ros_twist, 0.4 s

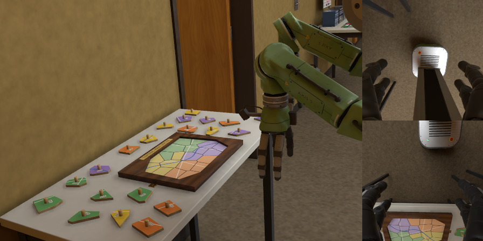R 343 -190 246, 0 0 -100, 0 100 0, 118, tips 18 -67 147, 18 67 147, -18 67 147, -18 -67 147. L 306 100 208, 0 0 -100, 2 -100 0, 118, tips 18 67 147, 18 -67 147, -18 -67 147, -18 67 147. Base. Camera 57 1013 657, 46 -83 -32, -88 -46 -10

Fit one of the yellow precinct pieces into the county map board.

right_twist: {linear: {x: 0.168, y: -0.044, z: -0.020}, angular: {x: 0.00, y: 0.00, z: 0.02}}
right_gripper: {position: 0.090}
right_thumb: {thumb_x: 0.000, thumb_y: 0.016, thumb_z: 0.000}
right_index: {index_x: 0.000, index_y: -0.033, index_z: 0.000}
right_middle: {middle_x: 0.000, middle_y: -0.033, middle_z: 0.000}
right_ring: {ring_x: 0.000, ring_y: 0.033, ring_z: 0.000}
left_twist: {linear: {x: 0.182, y: 0.134, z: 0.006}, angular: {x: -0.01, y: 0.01, z: 0.71}}
left_gripper: {position: 0.090}
left_thumb: {thumb_x: 0.000, thumb_y: -0.016, thumb_z: 0.001}
left_index: {index_x: 0.000, index_y: 0.032, index_z: 0.001}
left_middle: {middle_x: 0.000, middle_y: 0.032, middle_z: 0.001}
left_ring: {ring_x: 0.000, ring_y: -0.032, ring_z: 0.001}
cmd_vel: {linear: {x: 0.000, y: 0.000}, angular: {z: 0.000}}
